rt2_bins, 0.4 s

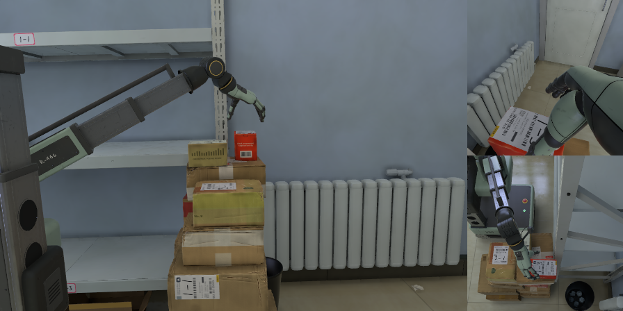R 381 -706 996, 50 0 -87, 0 -100 0, 96, tips 15 -12 123, 21 106 124, 4 106 125, -13 107 122. Camera -884 -644 1055, 99 -1 -16, -2 -100 -3

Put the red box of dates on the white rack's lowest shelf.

0 128 128 124 128 128 128 0 128 128 128 128 128 128 128 128 128 128 128 128
